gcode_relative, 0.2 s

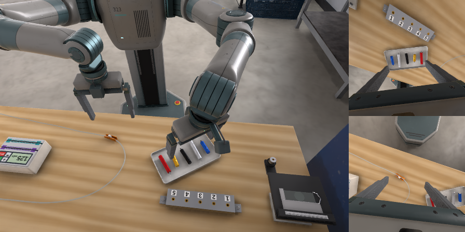R 600 -51 120, 0 0 -100, 0 100 0, 128. L 743 207 128, -21 -10 -97, 43 -90 0, 128. Camera 1063 158 635, -65 1 -76, 5 100 -3

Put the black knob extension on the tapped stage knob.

T1 G91 G1 X0.0 Y0.4 Z-16.1
T2 G91 G1 X0.3 Y0.7 Z-15.9
